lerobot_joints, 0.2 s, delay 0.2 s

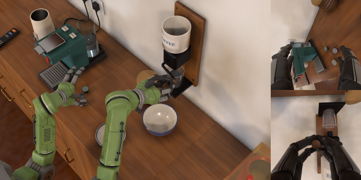R joints -32 53 10 78 122 94 82, 771 79 313, 92 0 -39, 0 100 0, 0, tips 19 -4 146, 18 6 146, -18 5 145, -18 -5 145. L joints 19 7 31 120 127 130 147, 563 388 195, 73 36 -58, -42 -42 -80, 126, tips 18 74 147, 18 -74 147, -18 -74 147, -18 74 147. Torso joints 623. Camera 155 -525 1451, 36 47 -80, 75 -66 -5
{"right_j1.pos": -31.8, "right_j2.pos": 53.2, "right_j3.pos": 9.9, "right_j4.pos": 77.8, "right_j5.pos": 122.0, "right_j6.pos": 93.8, "right_j7.pos": 82.1, "right_grip.pos": 0, "right_thumb_x.pos": 19.2, "right_thumb_y.pos": -4.3, "right_thumb_z.pos": 145.5, "right_index_x.pos": 18.4, "right_index_y.pos": 5.9, "right_index_z.pos": 145.8, "right_middle_x.pos": -18.4, "right_middle_y.pos": 4.6, "right_middle_z.pos": 144.8, "right_ring_x.pos": -18.4, "right_ring_y.pos": -5.0, "right_ring_z.pos": 145.1, "left_j1.pos": 19.1, "left_j2.pos": 7.4, "left_j3.pos": 31.0, "left_j4.pos": 120.2, "left_j5.pos": 127.3, "left_j6.pos": 129.6, "left_j7.pos": 147.2, "left_grip.pos": 100, "left_thumb_x.pos": 18.4, "left_thumb_y.pos": 74.0, "left_thumb_z.pos": 146.6, "left_index_x.pos": 18.4, "left_index_y.pos": -74.1, "left_index_z.pos": 146.5, "left_middle_x.pos": -18.4, "left_middle_y.pos": -74.1, "left_middle_z.pos": 146.5, "left_ring_x.pos": -18.4, "left_ring_y.pos": 74.1, "left_ring_z.pos": 146.5, "t1.pos": 622.6}

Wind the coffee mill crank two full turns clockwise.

{"right_j1.pos": -36.3, "right_j2.pos": 54.2, "right_j3.pos": 5.6, "right_j4.pos": 72.2, "right_j5.pos": 119.9, "right_j6.pos": 87.0, "right_j7.pos": 92.1, "right_grip.pos": 0, "right_thumb_x.pos": 18.0, "right_thumb_y.pos": 13.9, "right_thumb_z.pos": 134.8, "right_index_x.pos": 18.4, "right_index_y.pos": -20.2, "right_index_z.pos": 129.8, "right_middle_x.pos": -18.4, "right_middle_y.pos": -20.6, "right_middle_z.pos": 130.3, "right_ring_x.pos": -18.4, "right_ring_y.pos": 19.6, "right_ring_z.pos": 130.1, "left_j1.pos": 19.3, "left_j2.pos": 7.5, "left_j3.pos": 30.9, "left_j4.pos": 120.2, "left_j5.pos": 127.5, "left_j6.pos": 129.5, "left_j7.pos": 147.3, "left_grip.pos": 100, "left_thumb_x.pos": 18.4, "left_thumb_y.pos": 74.0, "left_thumb_z.pos": 146.6, "left_index_x.pos": 18.4, "left_index_y.pos": -74.1, "left_index_z.pos": 146.5, "left_middle_x.pos": -18.4, "left_middle_y.pos": -74.1, "left_middle_z.pos": 146.5, "left_ring_x.pos": -18.4, "left_ring_y.pos": 74.1, "left_ring_z.pos": 146.5, "t1.pos": 622.5}
